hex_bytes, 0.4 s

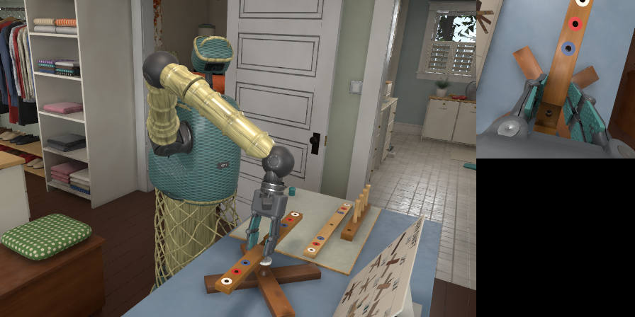R 86 533 888, -15 95 -26, -86 0 50, 40. Base. Camera 669, 1 31 95, 100 -5 0

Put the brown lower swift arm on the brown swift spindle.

7E2801853800800800BBE800800800
